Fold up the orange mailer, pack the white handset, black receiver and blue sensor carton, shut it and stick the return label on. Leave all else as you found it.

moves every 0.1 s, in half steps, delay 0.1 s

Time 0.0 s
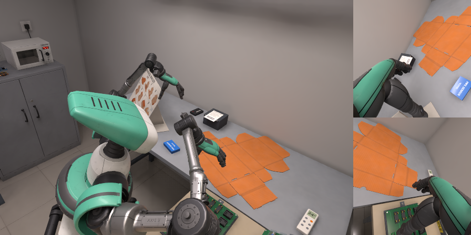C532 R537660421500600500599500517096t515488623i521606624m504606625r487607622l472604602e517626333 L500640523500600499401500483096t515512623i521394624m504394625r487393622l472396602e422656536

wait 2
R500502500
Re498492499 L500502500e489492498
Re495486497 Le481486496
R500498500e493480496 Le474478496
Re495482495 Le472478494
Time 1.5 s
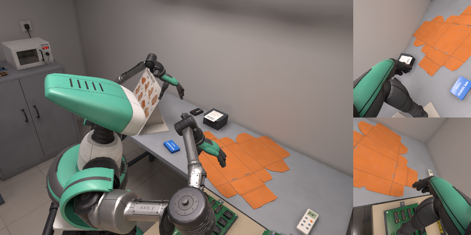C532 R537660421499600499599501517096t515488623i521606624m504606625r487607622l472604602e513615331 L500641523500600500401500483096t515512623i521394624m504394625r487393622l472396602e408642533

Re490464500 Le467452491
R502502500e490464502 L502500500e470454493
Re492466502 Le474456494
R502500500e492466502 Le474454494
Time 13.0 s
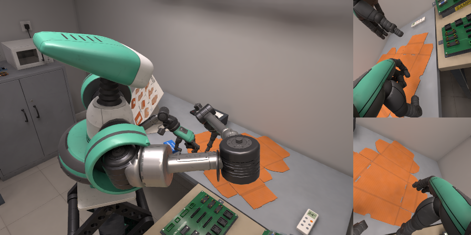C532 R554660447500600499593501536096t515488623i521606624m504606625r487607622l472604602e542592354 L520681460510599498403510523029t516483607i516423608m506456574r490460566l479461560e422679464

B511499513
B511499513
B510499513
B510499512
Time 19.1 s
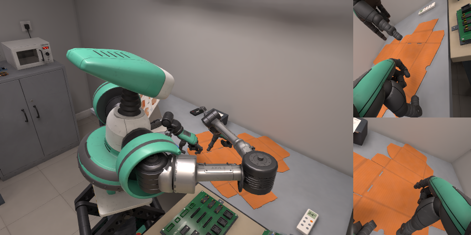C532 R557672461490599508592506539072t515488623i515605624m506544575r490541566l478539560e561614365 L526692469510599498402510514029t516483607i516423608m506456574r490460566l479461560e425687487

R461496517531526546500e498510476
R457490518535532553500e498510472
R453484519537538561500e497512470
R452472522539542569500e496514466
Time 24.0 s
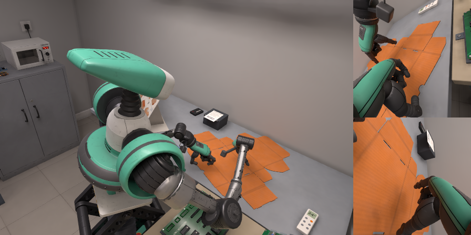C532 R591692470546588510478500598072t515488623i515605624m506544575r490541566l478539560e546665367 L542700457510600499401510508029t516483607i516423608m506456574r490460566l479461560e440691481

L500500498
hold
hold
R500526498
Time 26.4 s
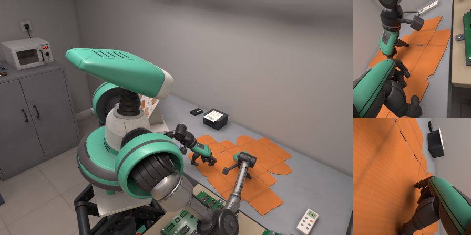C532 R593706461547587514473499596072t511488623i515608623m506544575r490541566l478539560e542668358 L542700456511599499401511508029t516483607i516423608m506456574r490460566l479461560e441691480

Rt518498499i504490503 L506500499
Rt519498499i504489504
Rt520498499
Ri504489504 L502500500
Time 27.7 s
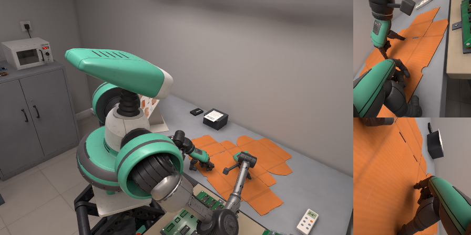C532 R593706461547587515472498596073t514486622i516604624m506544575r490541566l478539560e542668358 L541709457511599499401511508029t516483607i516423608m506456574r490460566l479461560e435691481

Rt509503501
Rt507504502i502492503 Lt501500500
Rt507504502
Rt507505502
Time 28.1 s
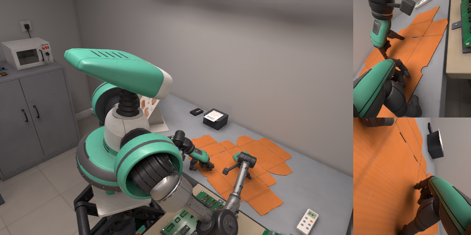C532 R593706461546587515473498596073t511486622i514604624m506544575r490541566l478539560e542668358 L540710457510599500401510508028t515483606i516423608m506456574r490460566l479461560e435691481

R505528495t510505502i504493503
Rt510506502 L508514506t501501501
L512508509
Rt509506502i504493503 L517508512t501502501
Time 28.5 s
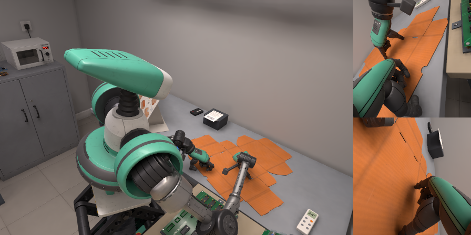C532 R593706461547587515473498596073t511486622i515605624m506544575r490541566l478539560e542668358 L540710458510600500401510508028t517483606i516423608m506456574r490460566l479461560e435691481

Rt509506502 L520508514
Rt509507502i504492503 L520508514
L519508512
L516508508t497499500
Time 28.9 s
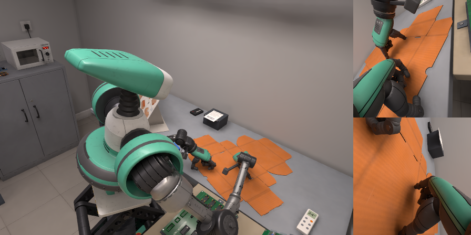C532 R593706461547587514473498596072t511487622i515605624m506544575r490541566l478539560e542668358 L543709460510599499401510508031t519485607i516423608m506456574r490460566l479461560e438691481

Rt508505501 L514508507
Rt508504500i505492503 L512502507t495497499
L512494507501502496500t494496499
Rt507503501 L512482507503506493500t494495498
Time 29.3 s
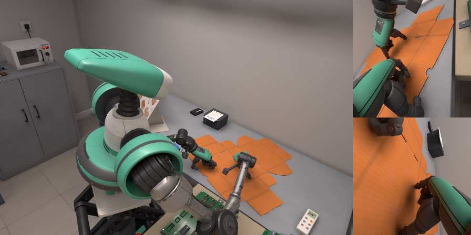C532 R593706461547587514474499596071t511488622i515606623m506544575r490541566l478539560e542668358 L544709460510600499401510508032t519486608i516423608m506456574r490460566l479461560e438691482

Rt507504501 L514470507504510493500
Rt507505502 L516458508506512490500t496494497
L523452511506516490500
Rt508505502 L526454513506518490500t500498499
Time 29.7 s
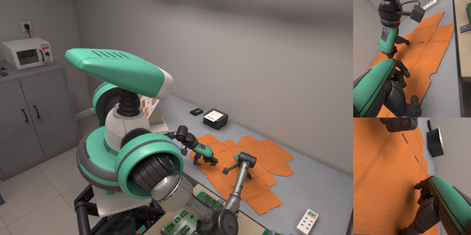C532 R594706461547587514474498597071t511488622i514605624m506544575r490541566l478539560e542668359 L546703462516599502402515515027t514482606i516423608m506456574r490460566l479461560e440690484

R499526496495498505500i507493503 L526456514506518490500t502502501
R501526496492498516500 L528462516506518488500t503503501
R501524496488498529500 L533470519506518488500
R503524497486498538500 L533486517502520483500
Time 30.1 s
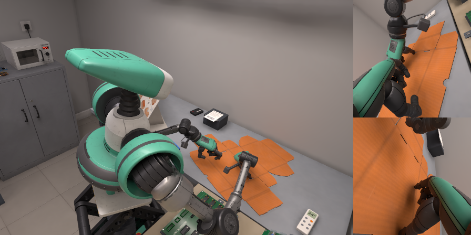C532 R594706461542590512474499597071t511488622i514605624m506544575r490541566l478539560e542668359 L551694464523597504406521528028t516483606i516423608m506456574r490460566l479461560e445688490

R503524497486498538500i508493503 L530500516499524478500
R501524498486498538500 L528504516494526475500
R500524498488498538500 L536500520492526473500
R500524498489498540500 L545500524491520478500
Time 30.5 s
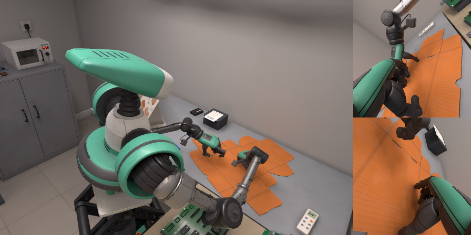C532 R594706461520598506475499597071t512489622i516605624m506544575r490541566l478539560e546664367 L558693467537593498416535542029t516483607i516423608m506456574r490460566l479461560e445686496

R499524496488496536500 L551510527492516483500
R495524497491496525500t508504501 L554524530
R493524496495498514500i504494502 L552534529497504497500
Ri503495502 L533526519
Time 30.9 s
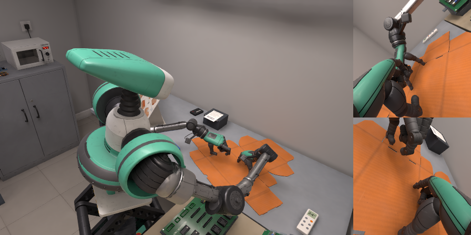C532 R595706461502600501474499597070t513489622i518604624m506544575r490541566l478539560e549659376 L568696473545589490424544548029t516483607i516423608m506456574r490460566l479461560e448683501

R493526496498498500500 L510508506
R491526496502498489500 L473482490
R488526494505500476500t506504501i502496501 L444466478500502500500
R488528493505500470500 L423472479503502505500
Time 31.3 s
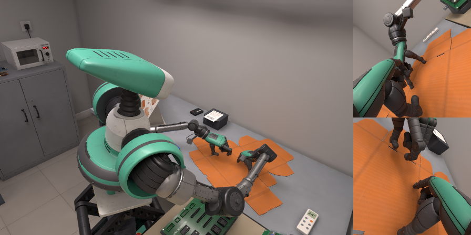C532 R595706461506600503474499597070t514489622i518604625m506544575r490541566l478539560e549659375 L567696473546588489425545548029t516483607i516423608m506456574r490460566l479461560e449683502

R488530493507500468500i501496501 L422490483504500509500
R490530494507500468500i500497501 L447502494504500509500
R490532494505500468500 L479504499
R493532496505500468500i500497501
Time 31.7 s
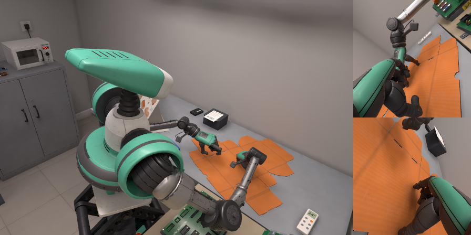C532 R594706461530595509474499597070t512489622i517604624m506544575r490541566l478539560e545665365 L554693470542590491423541549029t516483607i516423608m506456574r490460566l479461560e439682503

R495532495505500470500i501497501
R497532497502502481500i501497501
hold
R501528498
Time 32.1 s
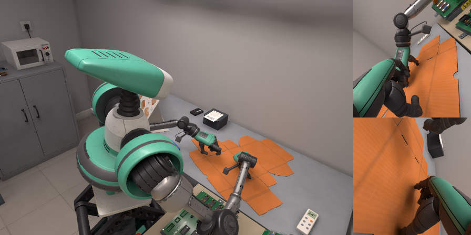C532 R593706461546588514473498596070t511489622i515604624m506544575r490541566l478539560e542668359 L554693470542590491423540550029t516483607i516423608m506456574r490460566l479461560e438682504

Ri502498500
hold
Ri503499500
Ri503500500
L505504503
Rt509503501i503501499 L505504505
Ri503502499
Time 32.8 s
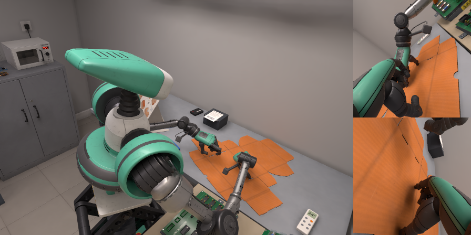C532 R593706461546588514473498596070t511489622i515604624m506544575r490541566l478539560e542668358 L554693470542590491423540550029t516483607i516423608m506456574r490460566l479461560e439682504

L503502503
Ri503503499
Ri504503499
Rt510503501
Ri504504498
hold
Ri504504498
Ri504504498
hold
Ri504505498
hold
R502528500497500503500i504505498
Ri504505498
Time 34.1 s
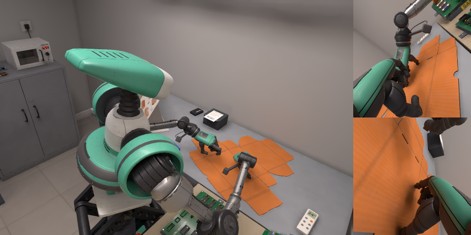C532 R593706461546588514473499596070t511490622i515607623m506544575r490541566l478539560e542668358 L554693470542590491423540550029t516483607i516423608m506456574r490460566l479461560e438682504

Rt511502502
hold
hold
Ri504506497
Rt511502500
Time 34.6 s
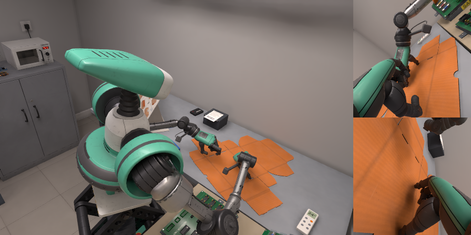C532 R593706461546588513474499596071t512490623i515607623m506544575r490541566l478539560e542668358 L554693470542590491423540550029t516483607i516423608m506456574r490460566l479461560e438682504

hold
Rt510502500i504506497
hold
Rt508502500
Rt505502500
Rt507502501
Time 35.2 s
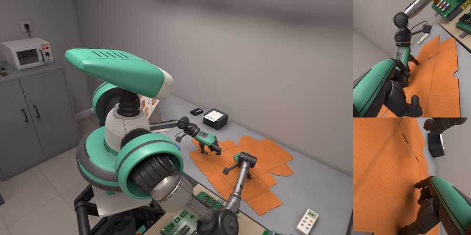C532 R593706461546588514473499596070t511491622i515608623m506544575r490541566l478539560e542668358 L554693470542590491423540550029t516483607i516423608m506456574r490460566l479461560e438682504

hold
hold
hold
Rt508502501
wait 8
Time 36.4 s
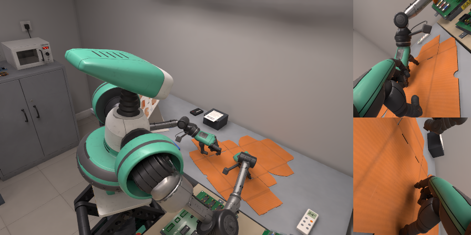C532 R593706461546588514474499596071t511490622i515608623m506544575r490541566l478539560e542668358 L554693470542590491423540550029t516483607i516423608m506456574r490460566l479461560e438682504

hold
L496508493499488513500e505514476
L488514482500474525500
L482516477499466533500
L479516480499466533500
